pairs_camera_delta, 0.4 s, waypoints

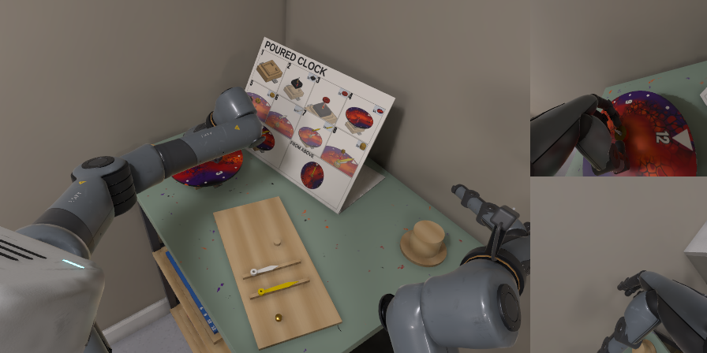R 324 34 591, 6 -55 83, 98 20 7, 96, tips 17 -13 122, 29 106 123, 6 107 125, -18 107 121. L -160 -45 1128, 0 74 68, 96 20 -22, 12, tips 17 -26 108, 26 -66 109, 6 -44 75, -13 -40 66. Camera 783, -1 -73 -68

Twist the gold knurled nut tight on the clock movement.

R: thumb thumb_x=+0 thumb_y=+0 thumb_z=+0 | L: position x=-1 y=-1 z=+1 rotation rx=+0.1 ry=+4.4 rz=+4.1 grip=-3 thumb thumb_x=+0 thumb_y=-4 thumb_z=+0 index index_x=-1 index_y=+1 index_z=+0 middle middle_x=+0 middle_y=+0 middle_z=+0 ring ring_x=+0 ring_y=+0 ring_z=+0
